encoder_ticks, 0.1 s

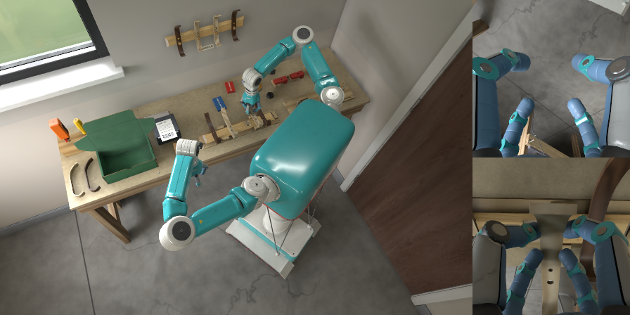R joints 94 56 -86 120 -81 76 64, 374 -156 93, -3 2 -100, -95 -30 2, 27, tips 0 -20 122, 21 0 122, 0 20 122, -21 0 122. L joints 93 98 -70 136 -64 90 -56, 296 330 205, 0 0 -100, -42 -91 0, 56, tips 0 34 123, 35 0 123, 0 -35 123, -34 0 123. Torso joints 427. Base. Camera -170 663 1363, 29 -38 -88, -78 -62 1
3122,2683,1069,3411,1128,2912,2771,27,0,-20,122,21,0,122,0,20,122,-21,0,122,3108,3167,1257,3598,1315,3076,1411,56,0,34,123,35,0,123,0,-35,123,-34,0,123,427,0,0,2048

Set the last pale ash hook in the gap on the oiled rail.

3095,2631,1055,3331,1100,2899,2734,12,0,0,110,-7,0,105,0,-8,104,8,0,104,3109,3167,1257,3598,1316,3076,1411,56,0,35,123,35,0,122,0,-35,123,-34,0,123,427,0,0,2048
